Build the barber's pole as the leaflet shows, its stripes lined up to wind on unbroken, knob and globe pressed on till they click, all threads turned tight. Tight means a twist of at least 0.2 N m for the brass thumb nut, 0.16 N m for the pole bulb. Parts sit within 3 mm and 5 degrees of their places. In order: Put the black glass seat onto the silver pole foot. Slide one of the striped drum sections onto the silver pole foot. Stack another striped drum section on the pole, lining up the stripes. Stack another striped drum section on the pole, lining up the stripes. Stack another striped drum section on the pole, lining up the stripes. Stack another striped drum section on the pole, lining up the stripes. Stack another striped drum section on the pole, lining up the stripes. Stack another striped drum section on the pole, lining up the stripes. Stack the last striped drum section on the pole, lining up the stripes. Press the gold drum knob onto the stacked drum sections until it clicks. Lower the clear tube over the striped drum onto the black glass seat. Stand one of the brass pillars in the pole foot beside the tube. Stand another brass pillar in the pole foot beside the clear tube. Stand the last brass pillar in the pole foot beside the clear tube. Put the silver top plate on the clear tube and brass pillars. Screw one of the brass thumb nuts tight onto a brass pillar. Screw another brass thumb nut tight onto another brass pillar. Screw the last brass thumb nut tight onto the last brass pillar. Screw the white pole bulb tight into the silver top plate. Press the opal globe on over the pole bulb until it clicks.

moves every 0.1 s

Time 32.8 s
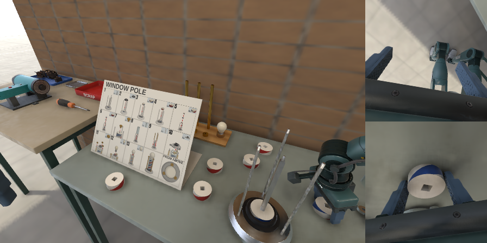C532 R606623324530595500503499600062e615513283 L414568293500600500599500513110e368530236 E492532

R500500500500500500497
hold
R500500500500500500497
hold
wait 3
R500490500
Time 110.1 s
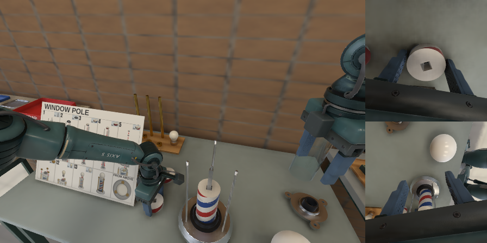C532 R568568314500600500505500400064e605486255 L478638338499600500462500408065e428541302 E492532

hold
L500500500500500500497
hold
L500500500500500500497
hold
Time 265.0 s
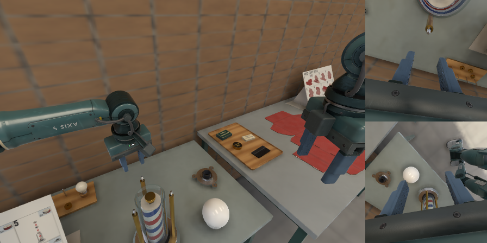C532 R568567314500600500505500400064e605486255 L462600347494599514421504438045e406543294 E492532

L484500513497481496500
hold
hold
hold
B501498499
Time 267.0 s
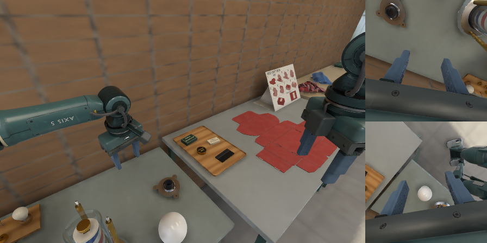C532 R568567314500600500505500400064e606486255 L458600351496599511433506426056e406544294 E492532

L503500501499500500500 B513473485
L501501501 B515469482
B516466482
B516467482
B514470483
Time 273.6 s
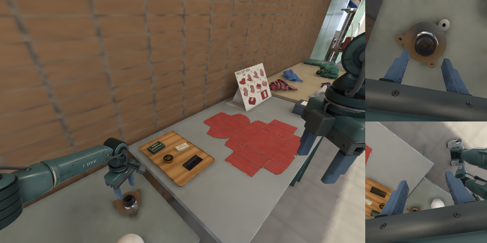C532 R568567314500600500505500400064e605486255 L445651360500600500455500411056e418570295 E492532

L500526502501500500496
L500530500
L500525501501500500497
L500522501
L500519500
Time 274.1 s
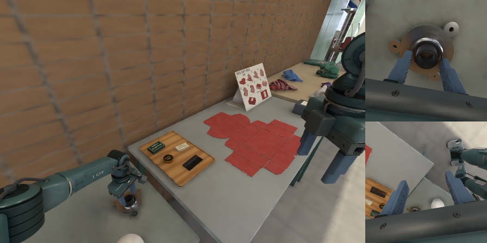C532 R568567314500600500505500400064e605486255 L445664361500600501455501411049e426577295 E492532

L500512500
L500505500
hold
L500501500500500500481
hold
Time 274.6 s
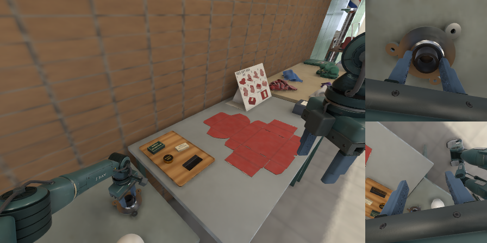C532 R568568314500600500505500400064e605486255 L445666360500600501455500411043e429579295 E492532

hold
hold
hold
hold
L500490500
L500478499
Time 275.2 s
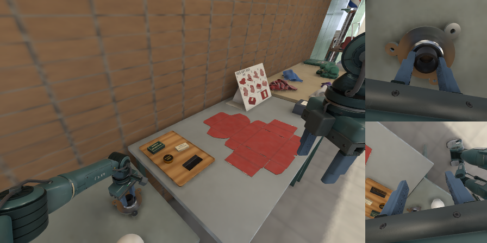C532 R568568314500600500505500400064e605486254 L445664360500600501455501411037e427578294 E492532

L497463493500504500500
L496455483500509500500
L495448476500513500500
L494444471499515500500
L494442470499516500500
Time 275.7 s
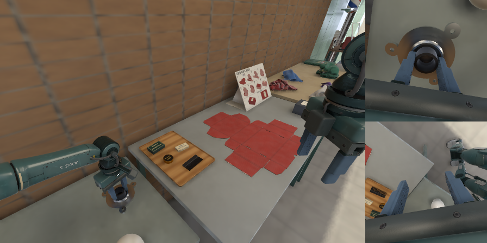C532 R568568314500600500505500400064e605486255 L443639350499600501438501422037e405565290 E492532

L494442470499516499500
L494442469499517499500
L493441469499517500500
L494441470499516500500
L494442470499516500500e479471481
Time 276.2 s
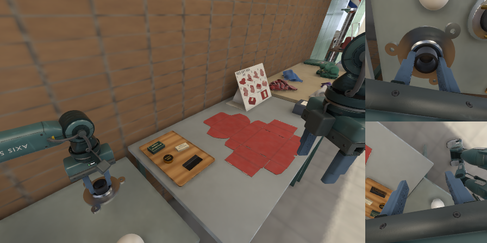C532 R568568314500600500505500400064e605486255 L440608334500600501418501443037e388550280 E492532

L493446465500517500500
L491452457500518500500
L489467449499518500500
L488482442499518500500
L489493448499515500500
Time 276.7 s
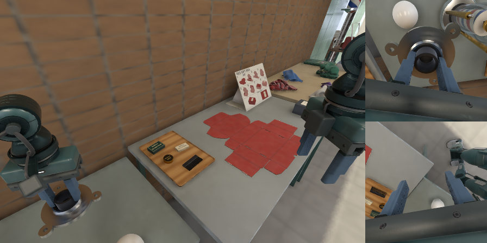C532 R568568314500600500505500400064e605486255 L434591308500600501404500472037e376542264 E492532

L492498461499511500500
L496499478499506500500
L499500491
hold
hold
L500499500
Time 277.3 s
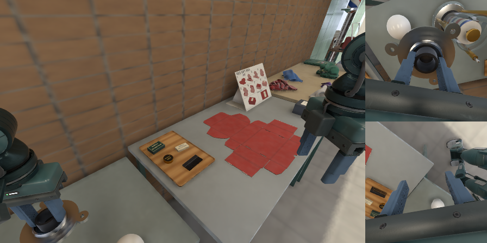C532 R568568314500600500505500400064e605486255 L433591300500600500402500479037e372542256 E492532

E512504
E538512
E571522
E595529
E599531
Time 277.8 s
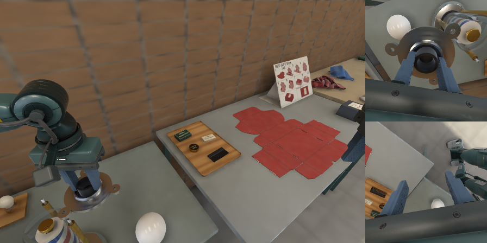C536 R586566296500600500481500402064e608484230 L451589314500600500400500502037e382541285 E506536

E582526
E551516
hold
hold
hold
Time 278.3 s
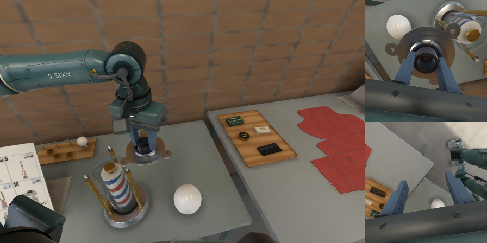C541 R601564270500600500454500411064e604482201 L477587326500600501405500530037e403539317 E522541

hold
hold
hold
L479503498
L458506496
L447507495501501499500
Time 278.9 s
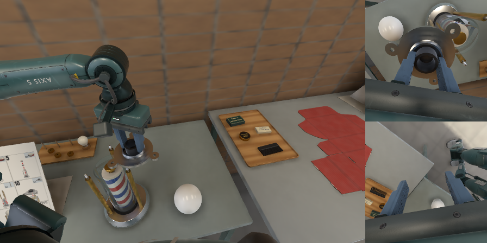C541 R601564270500600500454500411064e604482200 L466589325500600501405500530037e395540311 E522541

L449508495
L459512496
L471514497
L484510498
L494503499
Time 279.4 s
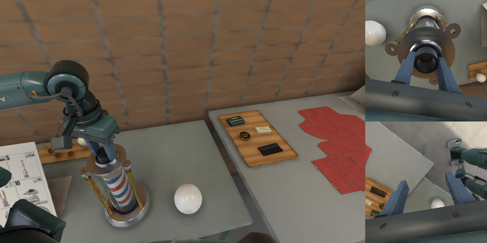C541 R601564270500600500454500411064e605482200 L450595323501600501405500531037e381542292 E522541

hold
hold
hold
L501500500
L501502500
L501504500
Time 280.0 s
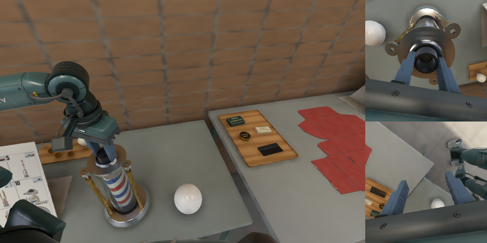C541 R601564270500600500454500411064e604482200 L450596323501600501405500531037e381542292 E522541

L500505500
L500505500
L500505500501500500500
L500505501
L500505501
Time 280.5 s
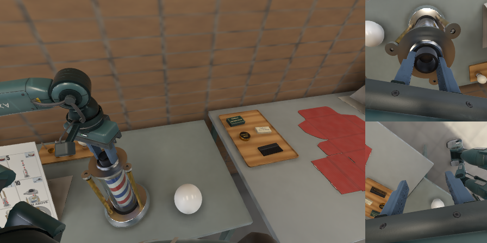C541 R601564270500600500454500411064e604482200 L450599323500600502405500531037e381542292 E522541

L500505501
L501505501
L501505501
L501506501
hold
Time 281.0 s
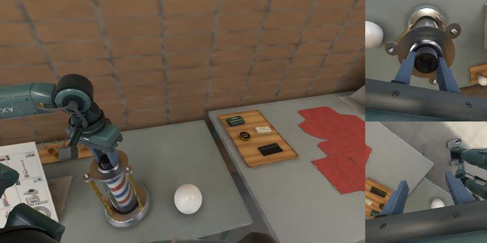C541 R601564270500600500454500411064e604482200 L450601323500600502405500531037e381543292 E522541

L500502501
L500499501500500500500
hold
hold
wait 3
L501500501500500500513
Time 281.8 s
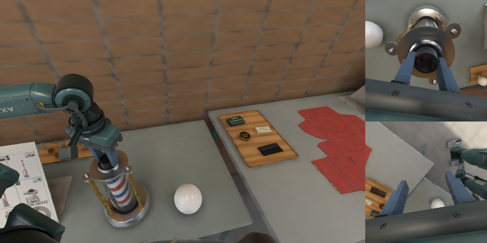C541 R601564270500600500454500411064e604482200 L450601323500600502405500531037e381543292 E522541

hold
hold
hold
L500492500
L500478500
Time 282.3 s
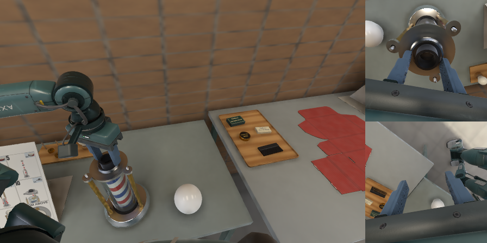C541 R601564270500600500454500411064e604482200 L450599323500600502405500531050e381542292 E522541

L500475500
L500486499
hold
hold
hold
L500487500500500500494
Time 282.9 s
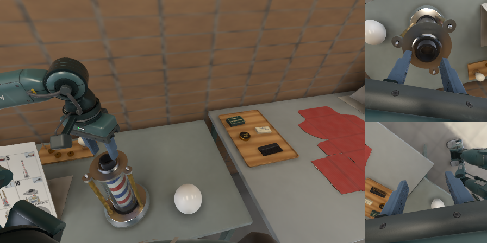C541 R601564270500600500454500411064e604482200 L450593323500600501405500531050e381542292 E522541

L497474501500498500500
L485470504500484500500
L472476507500469499500
L462486510500459499500
L459496511499455500500
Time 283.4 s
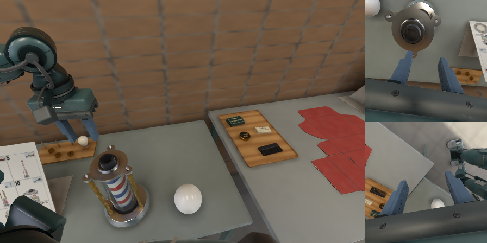C541 R601564270500600500454500411064e604482200 L437582327501600502401501484044e378541284 E522541

L457500511499454500500
L458500511500454500500e492502474
L458500510500454500500e493503478
L459502510499455500500e496502482
L462512510499459500500e496500483
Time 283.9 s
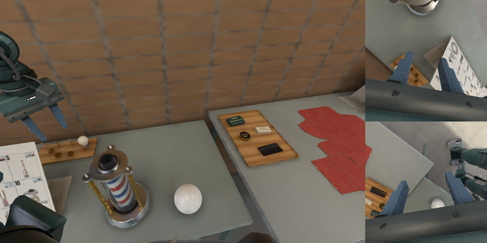C541 R601564270500600500454500411064e604482200 L415582332501600501446501416044e374542271 E522541

L469524508500465500500e497500487
L481528504500479501500e498500490
L493525501500493501500
L500516500
hold
